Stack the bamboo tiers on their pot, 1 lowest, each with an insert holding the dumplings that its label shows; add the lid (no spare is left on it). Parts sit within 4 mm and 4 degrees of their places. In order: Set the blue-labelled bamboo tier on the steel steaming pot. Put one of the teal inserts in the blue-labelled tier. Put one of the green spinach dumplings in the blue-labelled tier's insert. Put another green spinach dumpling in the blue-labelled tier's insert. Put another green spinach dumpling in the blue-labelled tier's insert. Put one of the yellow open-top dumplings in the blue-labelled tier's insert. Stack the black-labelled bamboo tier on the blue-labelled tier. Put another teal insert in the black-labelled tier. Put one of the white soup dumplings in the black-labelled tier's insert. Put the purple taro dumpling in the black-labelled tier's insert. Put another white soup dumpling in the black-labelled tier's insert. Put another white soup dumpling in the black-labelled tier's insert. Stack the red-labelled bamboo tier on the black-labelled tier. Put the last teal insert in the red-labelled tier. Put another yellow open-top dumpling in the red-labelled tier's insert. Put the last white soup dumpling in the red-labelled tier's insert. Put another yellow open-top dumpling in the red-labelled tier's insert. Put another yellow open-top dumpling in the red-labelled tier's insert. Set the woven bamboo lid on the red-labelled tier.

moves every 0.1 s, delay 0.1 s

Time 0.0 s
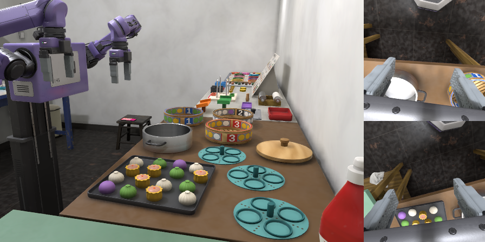C516 R398533503500600500533500594094e324506475 L436545572500600500533500594094e434485656

hold
B500500497
B500500487
B500500474
R499500499 L499500499 B500500459
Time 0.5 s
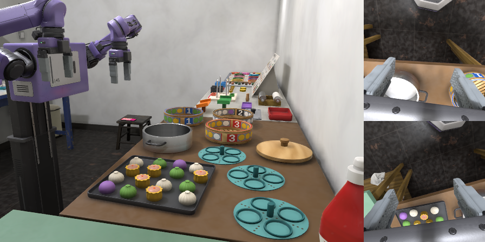C516 R396533502500600500535500594094e322506475 L436545570500600500535500594094e435485655

B500500448
R498500498 B500500437
R498500499 L499500499 B500500429
B500500423
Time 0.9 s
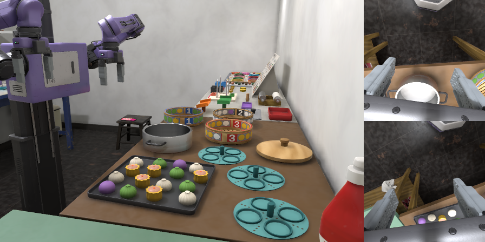C516 R379533493500600500549500587094e304506478 L428545555500600500549500587094e440485641

B500500419
L499499500 B500500418
B500500418
B500500421
